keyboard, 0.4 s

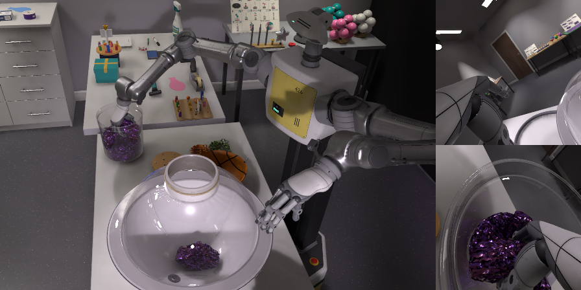R -374 1114 1500, 27 91 31, -68 41 -61, 43, tips 13 19 134, 25 78 135, 6 78 135, -11 79 132. L 182 697 612, -30 93 -22, 75 38 54, 104, tips 9 10 133, 25 -112 135, 6 -113 135, -11 -113 131. Base. Camera 1204, 3 62 78, 100 -5 0

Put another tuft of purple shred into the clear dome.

R> d2 w2 x26 thumb 1 10 0 index 0 -8 0 middle 0 -8 0 ring 0 -8 0
